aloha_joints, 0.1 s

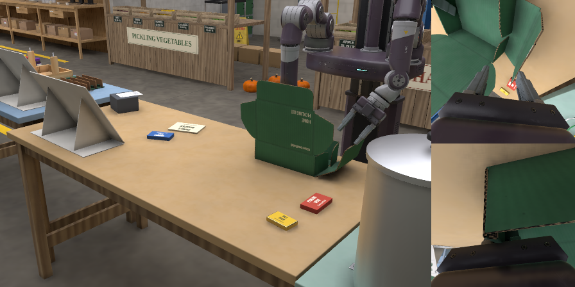R joints -14 66 16 101 11 -36 0, 506 -103 33, 56 3 -83, -6 100 -1, 13. L joints 20 44 20 105 -77 -33 71, 495 219 154, 45 -40 -80, -6 88 -47, 60. Torso joints 793. Base. Camera 1794 866 662, -67 -65 -36, -69 72 0
[0.342, 0.764, 0.342, 1.835, -1.344, -0.570, 1.236, 0.63, -0.243, 1.149, 0.273, 1.758, 0.185, -0.631, -0.005, 0.14, 0.793, 0.000, 0.000, 0.000]

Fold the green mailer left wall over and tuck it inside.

[0.467, 0.821, 0.275, 1.799, -1.539, -0.587, 1.323, 0.63, -0.250, 1.180, 0.286, 1.741, 0.197, -0.686, -0.008, 0.05, 0.792, 0.000, 0.000, 0.000]
